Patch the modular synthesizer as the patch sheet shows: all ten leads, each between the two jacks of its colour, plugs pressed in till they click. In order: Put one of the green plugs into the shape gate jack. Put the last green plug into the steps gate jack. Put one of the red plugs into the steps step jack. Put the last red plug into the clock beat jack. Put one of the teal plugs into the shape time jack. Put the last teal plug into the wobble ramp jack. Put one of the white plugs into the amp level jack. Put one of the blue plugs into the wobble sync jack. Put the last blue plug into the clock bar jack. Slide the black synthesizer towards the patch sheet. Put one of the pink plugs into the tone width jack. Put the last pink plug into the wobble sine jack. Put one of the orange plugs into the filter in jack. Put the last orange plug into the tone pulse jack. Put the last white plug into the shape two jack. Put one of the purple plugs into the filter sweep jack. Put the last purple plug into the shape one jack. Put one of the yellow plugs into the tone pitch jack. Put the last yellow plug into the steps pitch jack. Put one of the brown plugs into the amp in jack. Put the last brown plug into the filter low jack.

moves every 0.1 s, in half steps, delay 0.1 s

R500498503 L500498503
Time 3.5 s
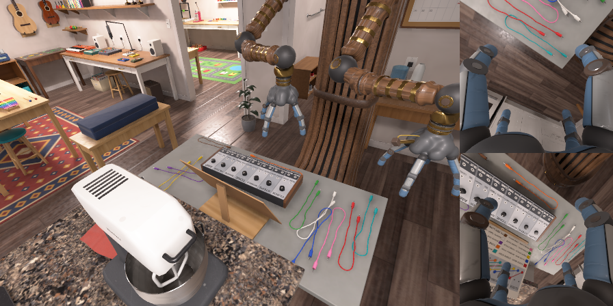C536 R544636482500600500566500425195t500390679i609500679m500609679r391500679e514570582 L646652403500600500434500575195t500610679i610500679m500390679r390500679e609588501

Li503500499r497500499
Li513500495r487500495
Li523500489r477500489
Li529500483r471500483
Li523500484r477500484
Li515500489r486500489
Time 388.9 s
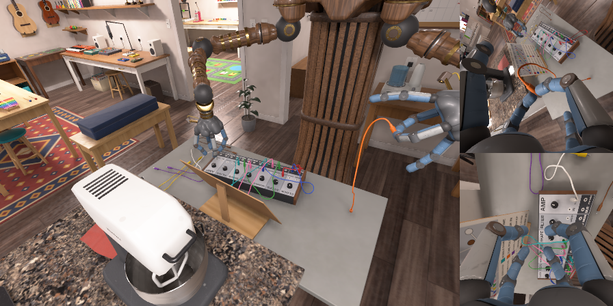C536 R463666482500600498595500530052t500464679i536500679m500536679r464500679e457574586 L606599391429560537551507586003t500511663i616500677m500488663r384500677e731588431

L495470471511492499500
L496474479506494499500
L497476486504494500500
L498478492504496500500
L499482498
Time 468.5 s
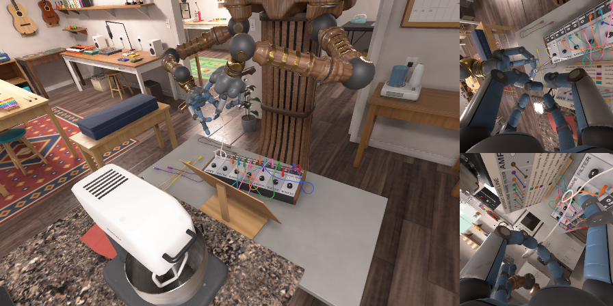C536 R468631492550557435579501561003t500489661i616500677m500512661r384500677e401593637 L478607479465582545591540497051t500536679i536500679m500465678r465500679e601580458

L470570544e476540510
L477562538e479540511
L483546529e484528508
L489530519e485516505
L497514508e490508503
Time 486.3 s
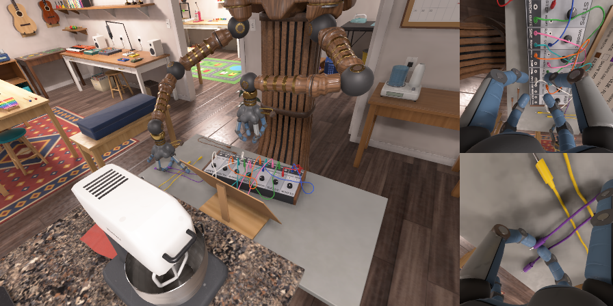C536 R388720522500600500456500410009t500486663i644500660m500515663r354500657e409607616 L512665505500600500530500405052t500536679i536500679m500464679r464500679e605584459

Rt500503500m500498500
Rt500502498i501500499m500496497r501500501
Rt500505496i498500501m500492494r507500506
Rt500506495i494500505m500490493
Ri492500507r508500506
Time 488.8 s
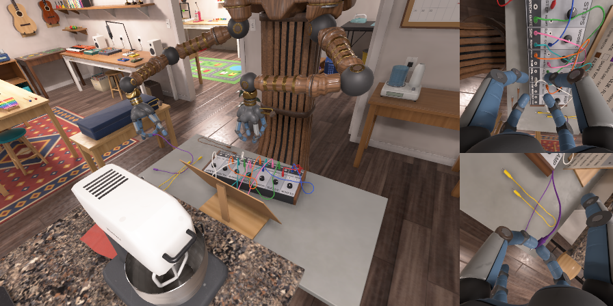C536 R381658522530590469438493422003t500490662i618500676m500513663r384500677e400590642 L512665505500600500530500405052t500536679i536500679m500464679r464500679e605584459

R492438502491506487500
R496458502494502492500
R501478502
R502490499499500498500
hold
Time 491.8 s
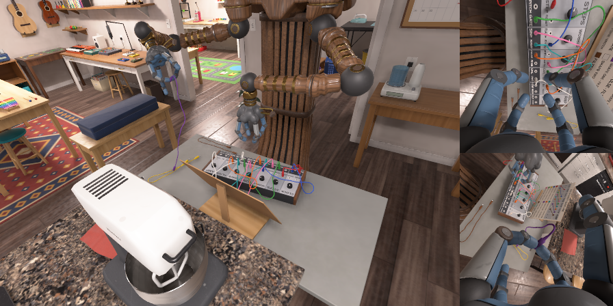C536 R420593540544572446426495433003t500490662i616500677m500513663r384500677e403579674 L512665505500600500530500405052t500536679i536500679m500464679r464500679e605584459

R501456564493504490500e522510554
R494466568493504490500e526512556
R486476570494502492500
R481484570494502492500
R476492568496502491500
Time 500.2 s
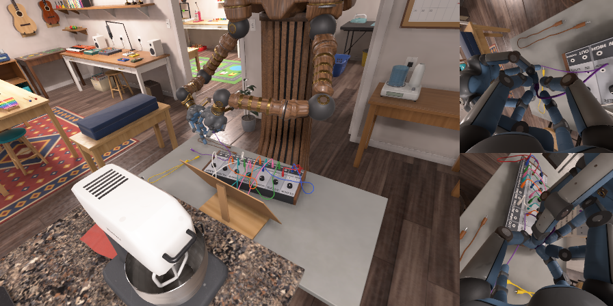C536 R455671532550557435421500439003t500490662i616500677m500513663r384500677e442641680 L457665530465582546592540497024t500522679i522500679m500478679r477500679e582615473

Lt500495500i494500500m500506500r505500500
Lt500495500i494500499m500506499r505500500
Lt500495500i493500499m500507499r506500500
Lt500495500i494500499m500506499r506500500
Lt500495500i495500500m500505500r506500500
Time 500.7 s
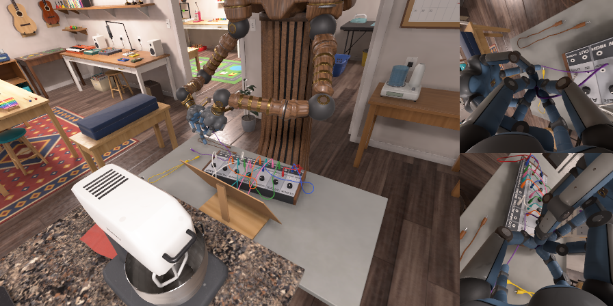C536 R455671532550557435421500439003t500490662i616500677m500513663r384500677e442641680 L457665530465582546592540497009t500514679i514500679m500486679r484500680e582615473

Lt500500499i495500500m500500499r502500500
Lt500494496i490500494m500510494r511500494
Lt500482488i474500481m500527481r527500481
Lt500474483i464500470m500537472r538500470
Lt500481488i472500479m500528480r530500478
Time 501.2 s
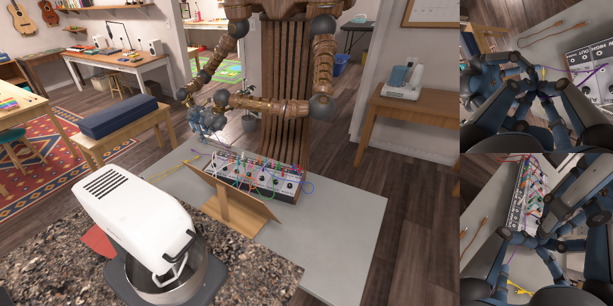C536 R455671532550558435421500439003t500490663i616500677m500513663r384500677e442641680 L457665529465582546592540497000t500510677i509500677m500490677r489500678e582615473

Lt500483489i475500482m500525482r526500481
Lt500482488i474500481m500526481r527500480
Li473500480m500527480r528500479
Lt500481487i472500479m500528479r529500478
Rt500512490m501478481 Lt500480486i471500478m500529478r530500477
Rt500500499m500499500 Lm500530478r531500477
Rt500499500m500501500 Lt500479485i470500476m500531476r532500475
Rt500498500m500502500 Lt500478485i469500476m500532476r533500475
Rt500498500m500502500 Lt500478484i468500474m500533474r534500473
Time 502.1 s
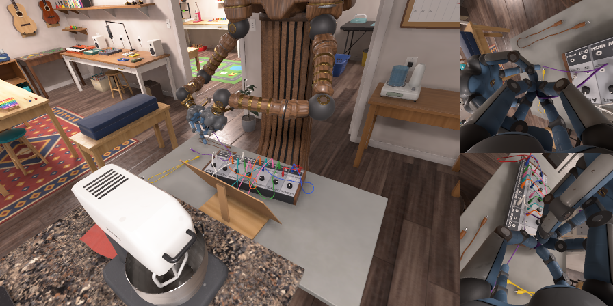C536 R455671532550557435421500439007t500488663i616500677m499514663r384500677e442641680 L457665529465582546592540497000t500510677i509500677m500491677r489500677e582615473

Rt500497500m500503500
Rt500494500i512500494m501505500r488500494 Lt500476483i466500472m500535472r535500471
Ri517500491m501503500r481500489 Lt500476482i465500471m500535471r536500470
Rt500497500i521500488r480500488 Lt500475481i465500470m500536470r537500469
Ri518500487r484500489 Li464500469m500537469r538500468
Rt500501500i518500487r487500490
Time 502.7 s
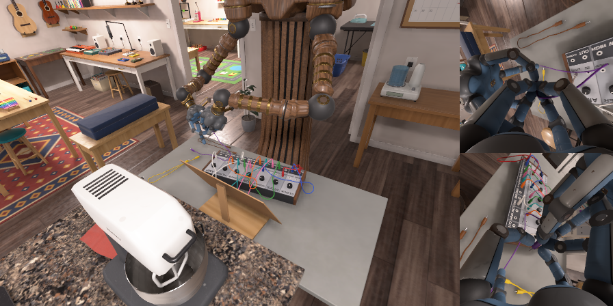C536 R455671532550558435421500439017t500482663i629500671m500518663r366500667e442641680 L457665530465582546592540497000t500510677i509500677m500491677r489500677e582615473

Ri519500486r491500493 Lt500474480i463500467m500538467r539500466
R503496501i519500485r494500495
R503498501i520500483m500500499
R501498502i521500481
R502498504i521500480
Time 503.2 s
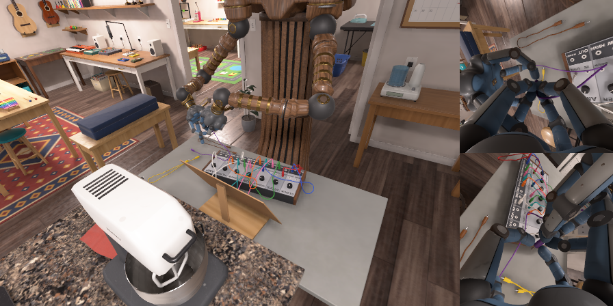C536 R455672532549559436421500439015t500483663i635500667m500518663r354500658e441640680 L457664529466582545592540497000t500510677i509500676m500491677r489500677e582614473

Ri522500479
Ri523499477
Ri523499476
Ri523499477
Ri523499477
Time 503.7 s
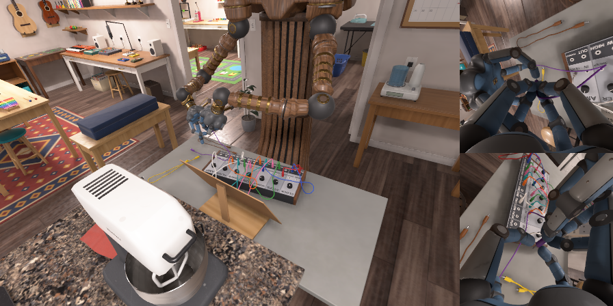C536 R455673533549559436421500439015t500483663i638500664m500518662r354500658e441640680 L457664529466583544592540497000t500510677i509500676m500491677r489500677e582614473

Rt500505500i512500489m500496500
Ri508500493
Rt500505500i508500494m500495500
Rt500505500m500495500
Rt500501499i510500492m500498499
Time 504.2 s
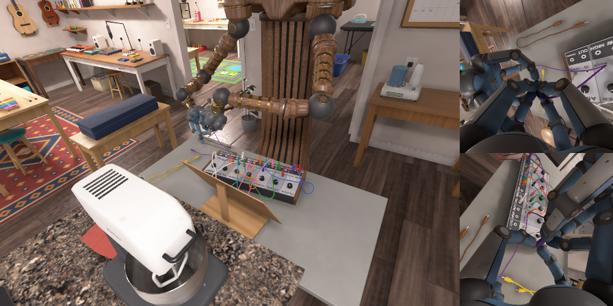C536 R455672533549559436421500439008t500487663i635500666m500515663r354500658e441640680 L457664529466583545592540497000t500510677i509500676m500491677r489500677e582614473

Rt500502497i507500494m500496496r504500503
Rt500504495i500499500m501493493r507500506
Ri494500504r508500506
Ri492500505m501493496r508500506
Rt500504498i492500505r508500506
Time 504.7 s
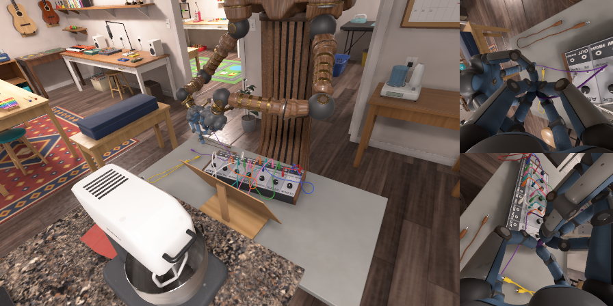C536 R455672533550558435421500439005t500488662i631500669m499513662r361500663e442641680 L457665529466582545592540497000t500510677i509500676m500491677r489500677e582615473

Ri492500505r508500505
Ri492500504r508500505
Rr508500505 L503500501
Rm502493495r508500505
Ri496500502r508500505
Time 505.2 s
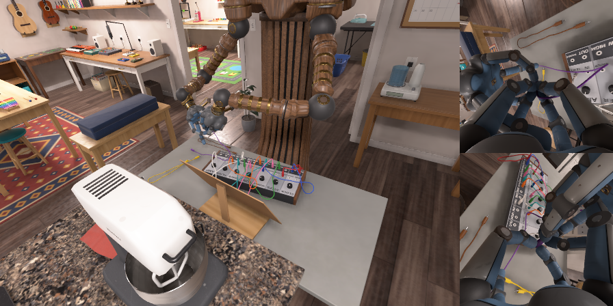C536 R455672533550557435421500439005t500488662i619500675m499513662r373500671e442641680 L457665529465582546592540497000t500510677i509500676m500491677r489500677e582615473

Rr509500504
hold
Rr506500502 Lt500477483i467500472m500534472r535500471
Lt500493493i486500488m500515488r516500487
Lt500512500i511500499m500490499r491500498
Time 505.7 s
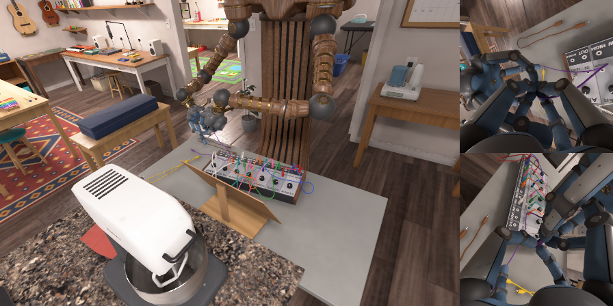C536 R455672533550557435421500439005t500488662i616500677m499513662r384500676e442641680 L457665529465582546592540497000t500510677i509500676m500491677r489500677e582615473

Lt500518502i520500503m500481502r482500502
Lt500519503i522500504m500478504r480499503
Lt500511503i516500504m500484504r485500504
Lt500503501i505500502m500494502r495500502
Lt500499500
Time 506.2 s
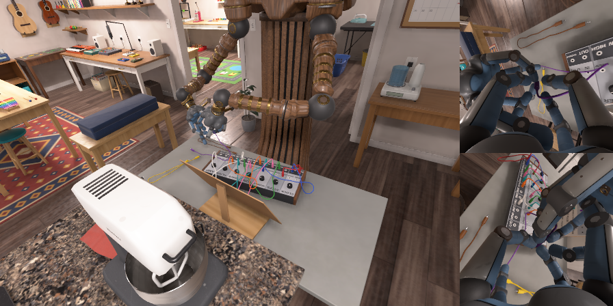C536 R455672533550557435421500439005t500488662i616500677m500513662r385500676e442641680 L457665530465582546592540497040t500530679i530500679m500470679r470500679e582615473

Li498500500m500501500r501500500
hold
Lr501500499
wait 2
L504502503t500495500i495500500m500505500r505500500
L504506507r504500500
Lt500495500i495500500m500505500r505500500
Lt500495500i494500500m500506500r505500500
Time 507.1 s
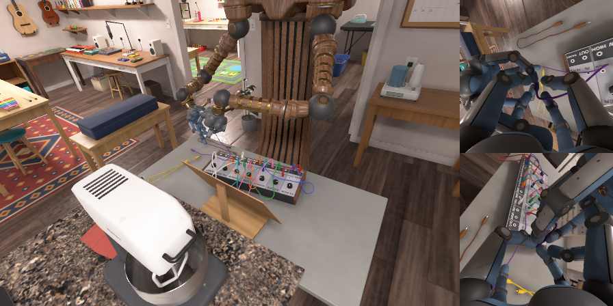C536 R455672533550557435421500439005t500488662i616500677m500513662r385500676e442641680 L457666530465582546592540497031t500525679i525500679m500474679r475500679e582616474

Lt500495500i494500500m500506500r505500500
Lt500495500i494500500m500506500r505500500
Lt500495500i493500499m500506499r505500500
Lt500495500i493500499m500506499r505500500
Lt500495500i494500500m500506500r505500500
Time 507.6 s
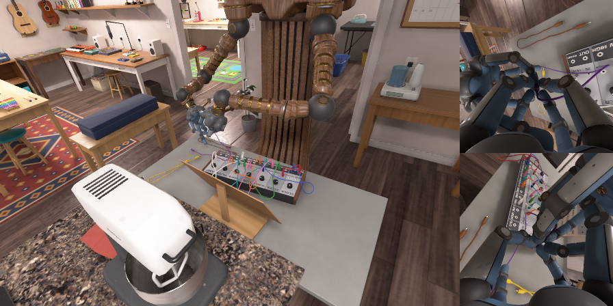C536 R455672533550557435421500439005t500488662i616500677m500513662r385500676e442641680 L457666530465582546592540497016t500517679i517500679m500482679r481500679e582616474

Lt500495500i495500500m500505500r506500500
Lt500495500i494500500m500505500r506500500
Lt500500499i493500499m500500499r500500499
Lt500493496i490500494m500511494r511500494
Lt500482488i474500481m500528481r528500481
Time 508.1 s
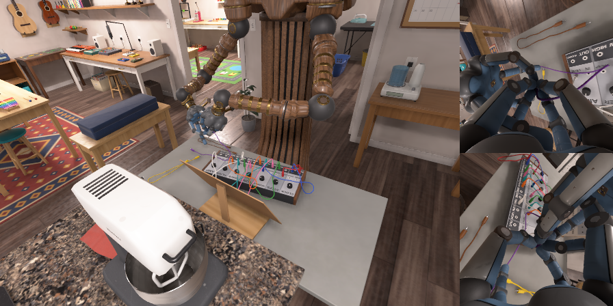C536 R455672533550557435421500439005t500488662i616500677m500513662r385500676e442641680 L457666530465582546592540497009t500514680i512500681m500485680r484500680e582616474

Lt500477485i468500475m500534476r535500475
Lm500532477r533500476
Li470500477
hold
Rt500497500i498500500m500502500r505500502
Rt500496501
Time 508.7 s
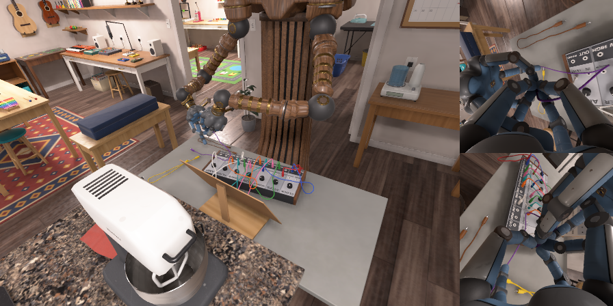C536 R455672533550557435421500439005t500488662i615500677m500513662r385500677e442641680 L457666530465582546592540497005t500512678i510500678m500487678r486500679e582616474

Rm500505503r505500502
Rt500497502i497500501
Ri496500501m500505503
Rt500500501m500500501
Rt500500501i498500501m500498500
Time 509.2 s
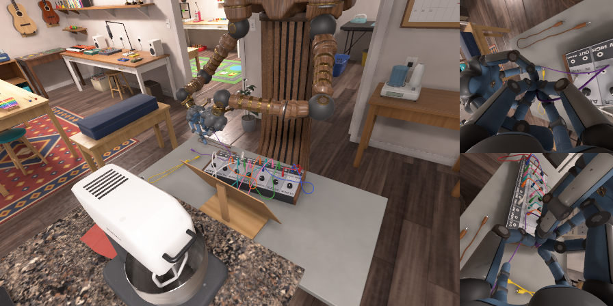C536 R455672533550557435421500439015t500484664i610500678m500518665r390500679e442641680 L457666530465582546592540497005t500512678i510500678m500487678r486500679e582616474

Li470500478m498531478
Rt500500501m500498500
Rm500498501
hold
Rm500500501
Rm500501501
R500498504t500502498i529500485m500499497r471500485 L505498497
R487496522t500496497i535500480m500505496r465500480 L516498483
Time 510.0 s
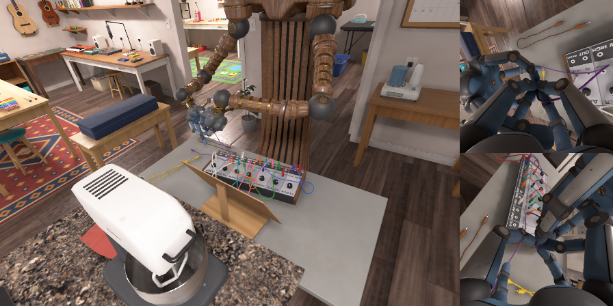C536 R455672533550557435421500439012t500484665i611500679m500515666r389500678e442641680 L457666530465582546592540497005t500512678i510500678m500487679r486500679e583616474

R470492544t500490498m500510497r475500486 L529498468
R459490561t500484499i513500489m500516499r487500490e502476544 L539498454
R452490566i505500496m500513500r494500495 L542498450
R463498547504500504500i505500496 L529500468
R476510523512498510500 L511500490
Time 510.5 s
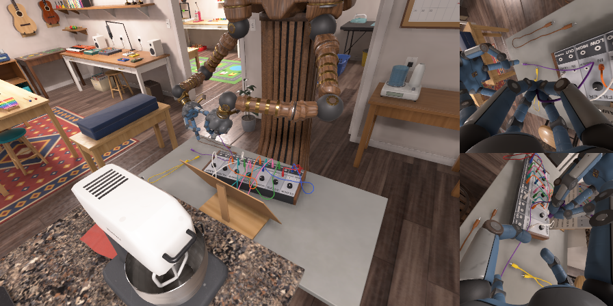C536 R444670547549558435420500439040t500469663i643500660m500529662r356500659e444635691 L465666520465582545591541497005t500512678i510500678m500487679r486500679e593616472

R472524516521496519500i502500498 Lt499479486m498531478r533500476
R461536524529496528500 Lt499479486
R454540529536496531500 Lt499479486
R451544531539496534500 Lt499479486
R451546531540494536500i503500497
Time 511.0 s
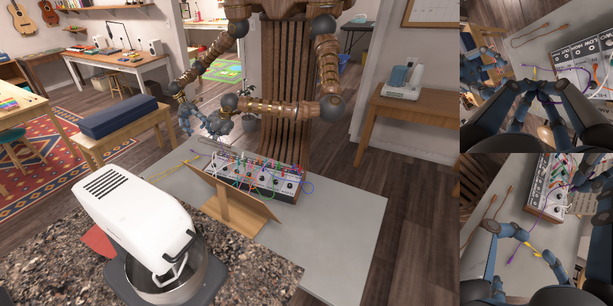C536 R433680554536581454423498436043t500468663i644500659m500531662r355500659e428622687 L465666519465582546592540497005t500512678i510500678m500487679r486500679e593616472

R452548533540494536500
R454552529542494535500e437450435
R459558525541494533500e442458424
R471564519535494530500e458478425
R484564512527496522500e475496432
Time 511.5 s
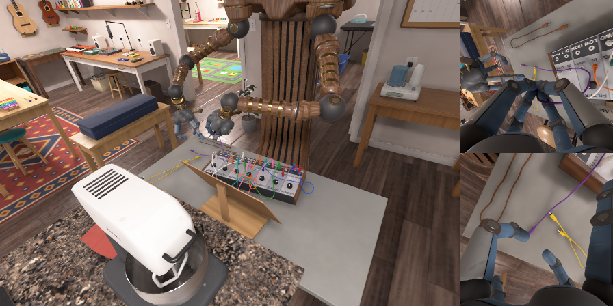C536 R419696563508599490427499431043t500468663i644500660m500531662r355500659e413611671 L465666519465582546592540497005t500512678i510500678m500487679r486500679e593616472

R496552506515498513500
R503534501
R505516502501500502500 Lt499479487m497531478r534500476
hold
hold
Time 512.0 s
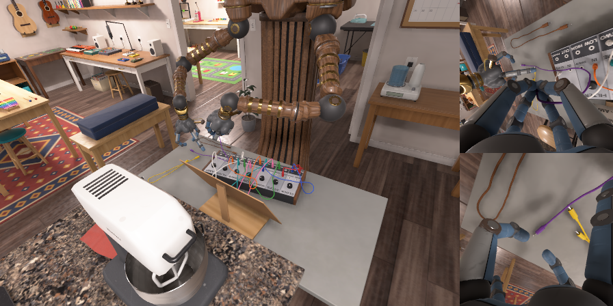C536 R417707564500600500428500430043t500468663i644500660m500531662r355500659e413612666 L465666519465582546592540497005t500512678i510500678m500487679r486500679e593616472

hold
R501522497t500505500i502500498m500496500
R500546496
R502554495t500505500m500496500 Lt499479486r534500475
R504550498t500505500m500495500
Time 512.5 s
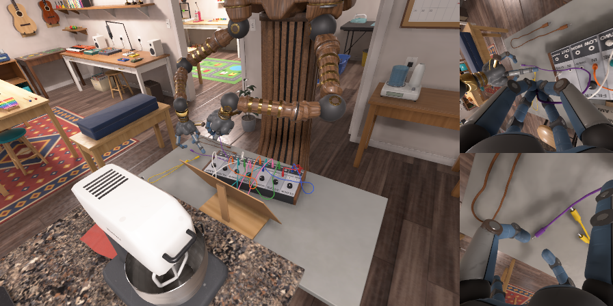C536 R416714563500600500428500430036t500473663i643500660m500528663r355500659e414617664 L465666519465582546592540497005t500512678i510500678m500487679r485500679e593616472

R502534499t500505500m500495500
R502518499t500505500m500495500
Rt500505500m500495500 Lt499479486i471500479
Rt500505500m500495500 Lt499479486
Rt500505500m500495500 Lt499479486
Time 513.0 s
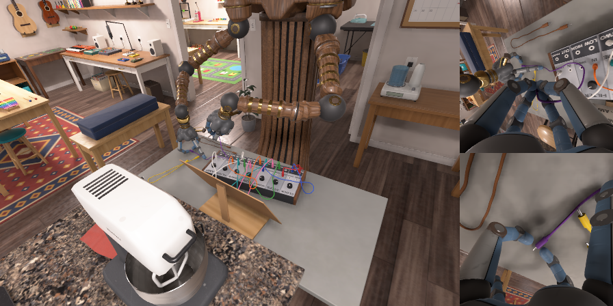C536 R416721563500600500428500430022t500480663i643500660m500522663r355500659e416619663 L465666519465582546592540497005t500512678i510500678m500487679r486500679e593616472

R503498501t500505500m500495500 Lt499479486
Rt500505500m500495500 Lt499479486
Rt500505500m500495500 Lt499479486
Rt500505500m500495500 Lt499479486
Rt500503500m500499500 Lt499479486r535499474
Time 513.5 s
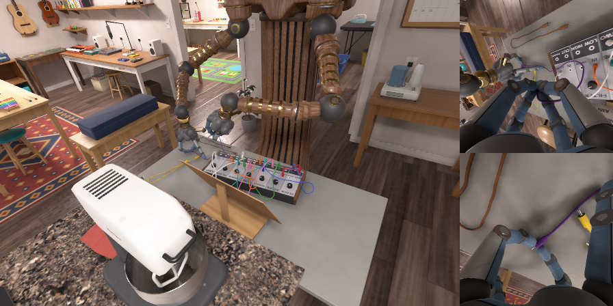C536 R417721563500600500428500430008t500487663i643500660m500515663r355500659e416619663 L465666519465582546592540497005t500512678i510500678m500487679r486500679e593616472

Rt500502498m500496497r499500499 Lt499479486
Rt500505496i499500500m500492494r502500502 Lt499479486
Rt500506495i495500504m500490493r507500506 Lt499479486
Ri492500507r510500508 Lt499479486i472501479
R501498502501498502500i491500507r510500508 Lt499479486m496532477
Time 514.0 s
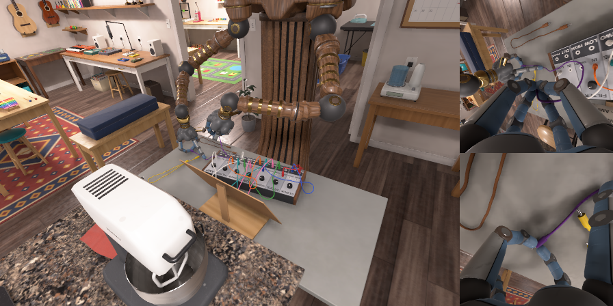C536 R417720563500600500428500430005t500489663i640500663m500514663r359500662e416619663 L465666519465582546592540497005t500512678i510500678m500487679r486500679e593616472

Ri491500506r508500506 Lt498479486
Ri491499507r506500504 Lt498479486
R503500501501500502500 Lt498479486i472500480
Lt498479486
R501498502t500508494i493500505m500487491r502500501 L504496498498502501500t498479487
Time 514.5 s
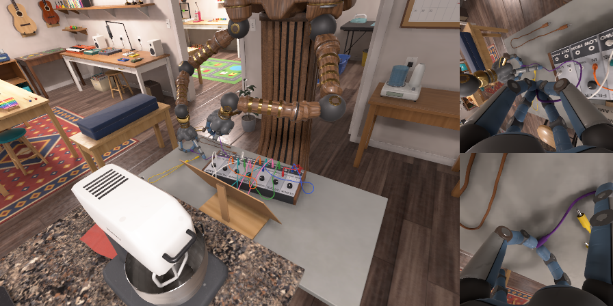C536 R417720563501600499429500430005t500489663i637500665m500514663r370500670e416619664 L465666519465582546592540497005t500512678i510500678m500487679r486500679e593616472

R501486502t500514488i495500504m500478482e490490489 L504490494495506503500t498479487e494484492
R503470501501500502500t500519483i494500504m500471474r503500502e488482495 L504478485490512503500t498479487e488470486
R503446496496500497500i495500503r504500502 L505462473482524504500t498479486e480452478
R501426488489502492500i496500503r504500502 L505448466474534506500t498479486e475438472
R497414477482504487500i494500503 L506440459470540506500t498479485i471501479r537500472e471428472
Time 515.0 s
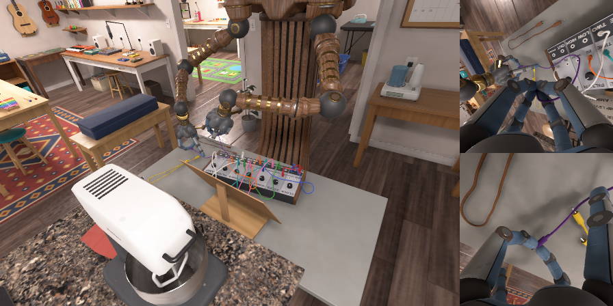C536 R417712562502600497429499430003t500490662i630500670m500513662r375500673e414614667 L465660515469586541589542480005t500512678i510500678m500487679r486500679e589606467

R498414465477504480500r504500502 L507440456470544506500t498476483i467501475m497536472r540500468e471424474
R498416456474504479500i499500500r505500502 L512444452470546504500t498473480i463500470m497540467r544500463
R497418450474504479500 L519462457472546503500t498471479i461500468m497542465r546500461
R497420450473504478500r504500502 L527506482473546500500t498471479r546500460
R498422447473504478500r504500502 L532548506473548500500t498472479
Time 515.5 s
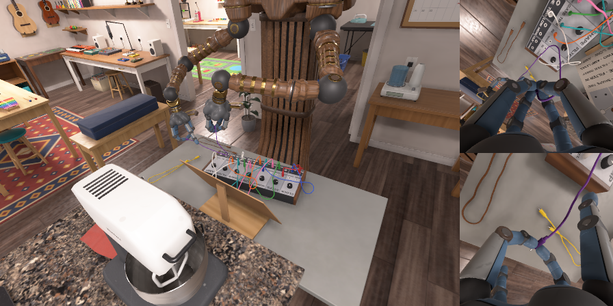C536 R416688550519595475426497433003t500490662i622500675m500513663r381500676e416614672 L469648502479594527568534435004t500511678i510500678m500487678r486500679e585590462

R498422447473504478500e502508490 L528564520474548497500t498472479i462501468r544500462e479496504
R498424447473504478500 L523568524476548496500t498472479e469492504
R496424446473504478500 L519570524478548495500t498472479
R497424445475502477500 L518570522479548493500t498472479r545499462
R498424447476502478500 L516570519478550491500t498472479
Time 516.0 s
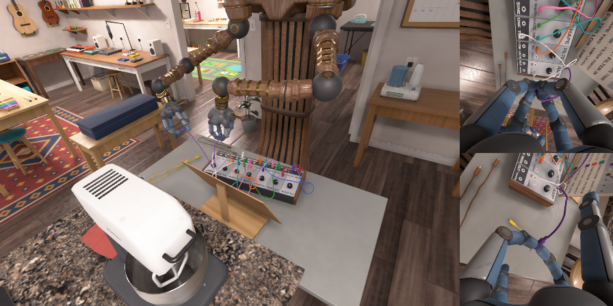C536 R415667535537580452423498437003t500490662i622500675m500513663r384500677e416617669 L475667507492599511530513406004t500511678i510500678m500487678r486500679e578590464

R500426446474504479500e505520470 L513574513482546491500t498472479i462501469e453502514
R500432451476504478500e503518470 L508578507488532495500t498472479e466512517
R499442458479504481500e503516470 L504572504492518497500t498472479
R502458468485502487500 L504554503t498472479
R503474483490502494500m500471473 L503532501t498472479
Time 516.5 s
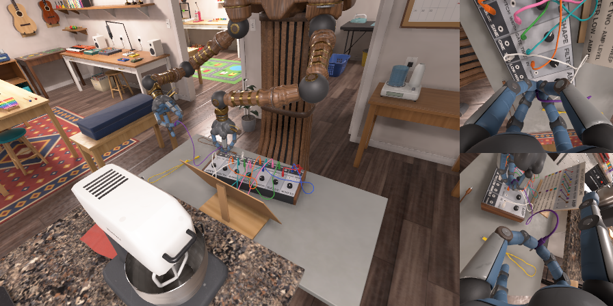C536 R414648521549561437421500439003t500490662i622500675m500513663r384500677e417621662 L477687510500600500499500400004t500511678i510500678m500487678r486500679e570593467

R504488494 L504512500500500500500t498472480i463501470r544500463
R504496500497500499500 Lt498478485i470501478m496535474r538500471
L503498501t498480487i474501481m496532477r535500474
Lt498480487r537499472
R502498499 Lt498480487
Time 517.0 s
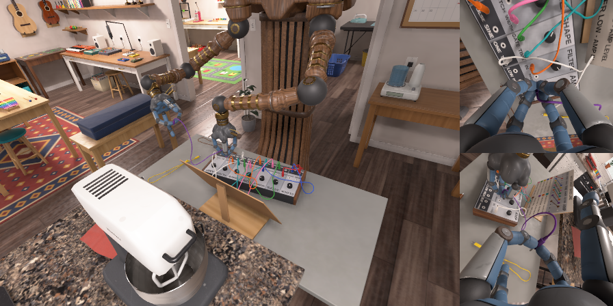C536 R415646520550557435421499439003t500490662i622500675m500513663r384500677e418622662 L477690509500600500499500400005t500512678i510500678m500487679r486500679e570594468

Lt498480486
Lt498480486
Lt498480486
Lt498480487
Lt498480487
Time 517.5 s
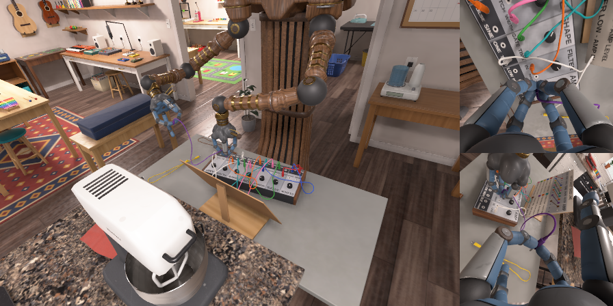C536 R414646520550557435421499439003t500490662i622500675m500513663r384500677e417622662 L477690509500600500499500400005t500512678i511500679m500487679r486500679e570594468

Lt498480487
Lt498480487i473500482
Lt498480487
Lt498480487
Lt498480487
Lt498480487
L503500501t498480487
L504512500t498480487
L504522500t498480487
L504522500t498480487
L504516500t498480487
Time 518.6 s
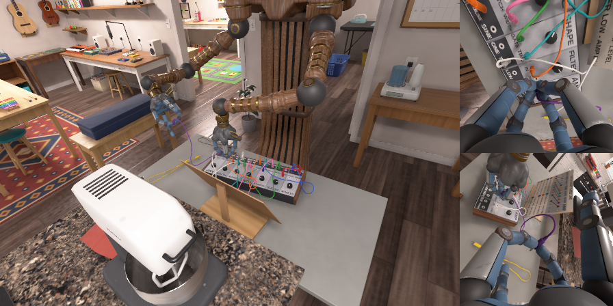C536 R414646519550557435421499439003t500490662i622500675m500513663r384500677e417622662 L478694509500600500499500400005t500512678i511500679m500487679r486500679e570597468

L503512501t498480487
L501506502t498480487r537499471
L502504504t498480487
L501504502t498480487
L501504502t498480487
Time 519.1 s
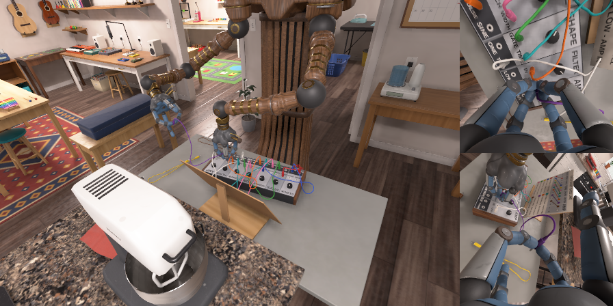C536 R414646520550557435421499439003t500490662i622500675m500513663r384500677e417622662 L478697510500600500499500400005t500512678i511500679m500487679r486500679e570598469

L503504501t498480487
L504504500t498480487i474500481
L504504498t497477484i470500477m496535473r541499467
Lt497474482i466500473m497539469r544500462
Lt497472480i463500470m497542465r547500458
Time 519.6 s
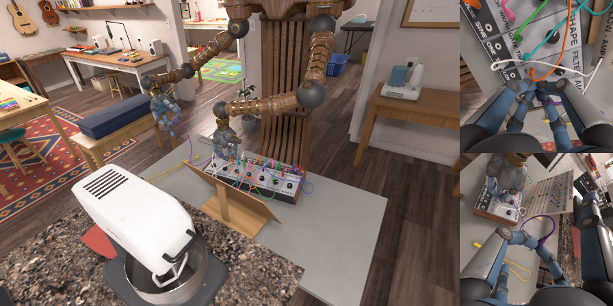C536 R414646520550557435421499439003t500490662i622500675m500513663r384500677e417622662 L478698509500600500499500400004t500512678i510500678m500487678r486500679e570599469

Rt500518484m501471472 Lt497472479
Lt497472479r545499461
Lt497472479
Lt497472480
L503504501t497466474i456501460m497549454r553500447
L503510501t497465472i454501457m497550451r554500444
L503514501t497465472m497551451r554500443
L503516501t497465472r554500445
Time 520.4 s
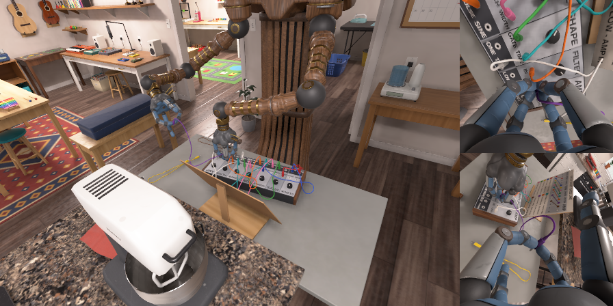C536 R414646520550557435421499439003t500490662i622500675m500513663r384500677e417622662 L478699510500600500499500400004t500511678i510500678m500488678r486500678e570599469

L503514501t497465471r553500447
L504518500t497465471
L504520500t497465471
L503520501t500464470i451500451m500550451r551500451
L503516501
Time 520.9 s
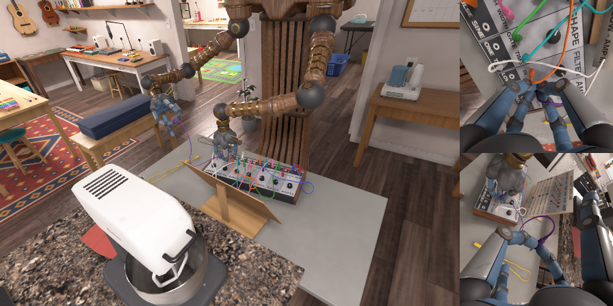C536 R415646520550557435421499439003t500490662i622500675m500513663r384500677e417622661 L477699510500600500499500400004t500511677i510500678m500488678r486500678e570600470

L503510501
L503504501
hold
hold
L503504501
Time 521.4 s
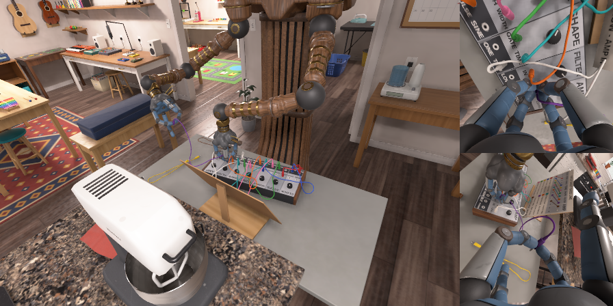C536 R414646520550557435421499439003t500490662i622500675m500513663r384500677e417622662 L478700509500600500499500400004t500511677i510500678m501488678r486500678e570600470

hold
L503498501
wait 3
Rt500522480m500466464 L503500501t500477484i466500474m500535474r535500474
Rt500523478m500465462 L503502501t500496498i493500497m500507497r507500497
Lt500501500i501500500m500499500r499500500
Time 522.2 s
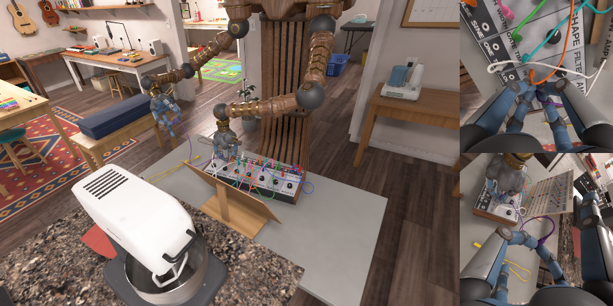C536 R414646520550557435421499439003t500490662i622500675m500513663r384500677e417622662 L478700510500600500499500400004t500511677i510500678m501487678r486500679e570600470

Rm500465461 L503504501t500502500i502499500m500498500r499500500
Lt500501499i501500499r499500499
Lt500502499i502500499m500498499r498500499
Lt500508499i509500499m500493499r493500499
Lt500516501i517500500m499485500r486500500
